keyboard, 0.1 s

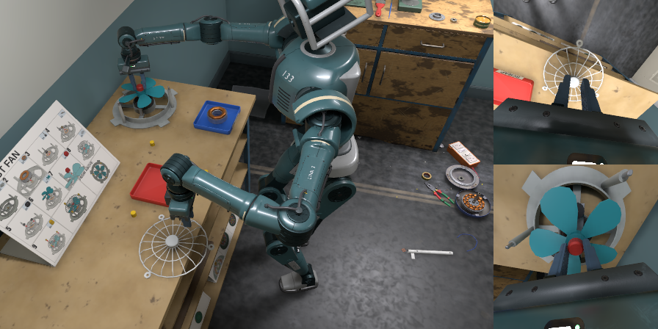R -437 954 1256, 0 100 -1, -98 0 -19, 27. L -177 916 610, 0 100 0, -12 0 -99, 20. Base. Camera 1065, -1 75 66, 100 2 0

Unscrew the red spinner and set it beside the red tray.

R> q11 x26
